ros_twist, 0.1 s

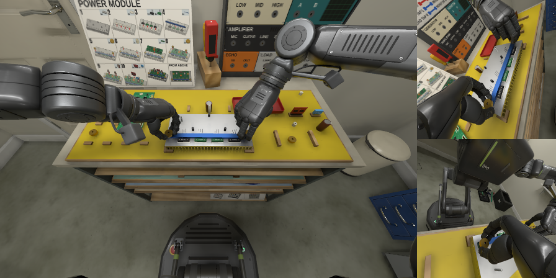R 416 -122 76, 0 -1 -100, -74 67 0, 17, tips 15 30 125, 23 62 125, 6 63 126, -10 40 61, -21 40 54. L 415 118 76, 0 0 -100, -75 66 0, 16, tips 16 -31 125, 23 -62 126, 6 -64 125, -10 -40 63, -21 -39 57. Base. Head 0 45. Camera 179 0 412, 54 0 -84, 0 -100 0

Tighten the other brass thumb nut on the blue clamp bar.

right_twist: {linear: {x: 0.000, y: 0.000, z: 0.000}, angular: {x: 0.03, y: 0.01, z: -1.33}}
right_gripper: {position: 0.002}
right_thumb: {thumb_x: 0.000, thumb_y: 0.000, thumb_z: 0.000}
right_index: {index_x: 0.000, index_y: 0.000, index_z: 0.000}
right_middle: {middle_x: 0.000, middle_y: 0.000, middle_z: 0.000}
right_ring: {ring_x: 0.001, ring_y: 0.005, ring_z: -0.016}
right_little: {little_x: -0.002, little_y: 0.000, little_z: -0.012}
left_twist: {linear: {x: -0.001, y: -0.003, z: 0.001}, angular: {x: 0.01, y: 0.02, z: -1.29}}
left_gripper: {position: 0.001}
left_thumb: {thumb_x: 0.000, thumb_y: 0.000, thumb_z: 0.000}
left_index: {index_x: 0.000, index_y: 0.000, index_z: 0.000}
left_middle: {middle_x: 0.000, middle_y: 0.000, middle_z: 0.000}
left_ring: {ring_x: 0.000, ring_y: 0.000, ring_z: -0.015}
left_little: {little_x: -0.002, little_y: -0.001, little_z: -0.011}
cmd_vel: {linear: {x: 0.000, y: 0.000}, angular: {z: 0.00}}
head: {pan: 0.00, tilt: 0.00}
